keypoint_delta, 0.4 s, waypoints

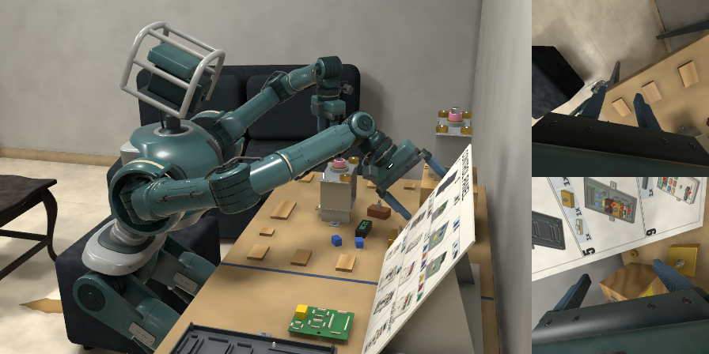R 328 522 1184, 69 68 -23, -64 73 23, 110. L 165 549 1689, -1 100 1, 47 1 -88, 49. Base. Camera 649, -1 37 93, 100 3 0

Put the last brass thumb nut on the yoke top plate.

R529552503505470498525489485 L500500500 B500500500
